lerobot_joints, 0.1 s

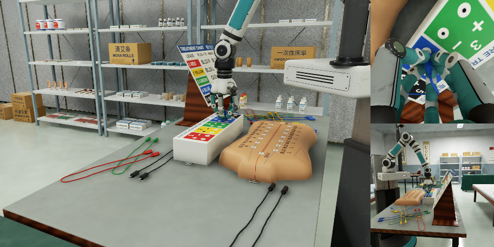R joints -44 35 118 0 26 15, 383 317 103, 1 0 -100, 86 50 1, 5, tips 0 -20 141, 8 -4 146, 4 5 146, -4 3 144, -10 -4 146. Torso joints 767. Base. Camera -656 827 395, 91 -31 -27, -32 -95 -1
{"j1.pos": -44.4, "j2.pos": 35.1, "j3.pos": 118.4, "j4.pos": -0.4, "j5.pos": 25.9, "j6.pos": 14.6, "grip.pos": 3, "thumb_x.pos": 0.0, "thumb_y.pos": -20.1, "thumb_z.pos": 140.8, "index_x.pos": 8.0, "index_y.pos": -3.8, "index_z.pos": 145.8, "middle_x.pos": 4.4, "middle_y.pos": 4.7, "middle_z.pos": 145.6, "ring_x.pos": -4.2, "ring_y.pos": 2.6, "ring_z.pos": 144.5, "little_x.pos": -9.9, "little_y.pos": -4.4, "little_z.pos": 146.1, "t1.pos": 766.6, "forward.pos": 0.0, "left.pos": 0.0, "turn_left.pos": 0.0}

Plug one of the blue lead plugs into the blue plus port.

{"j1.pos": -45.1, "j2.pos": 34.3, "j3.pos": 120.9, "j4.pos": -2.2, "j5.pos": 21.8, "j6.pos": 16.9, "grip.pos": 17, "thumb_x.pos": 0.0, "thumb_y.pos": -3.8, "thumb_z.pos": 132.1, "index_x.pos": -27.7, "index_y.pos": 9.3, "index_z.pos": 111.8, "middle_x.pos": -18.3, "middle_y.pos": -25.0, "middle_z.pos": 111.8, "ring_x.pos": 17.9, "ring_y.pos": -24.8, "ring_z.pos": 112.0, "little_x.pos": 26.3, "little_y.pos": 9.6, "little_z.pos": 112.8, "t1.pos": 765.7, "forward.pos": 0.0, "left.pos": 0.0, "turn_left.pos": 0.0}
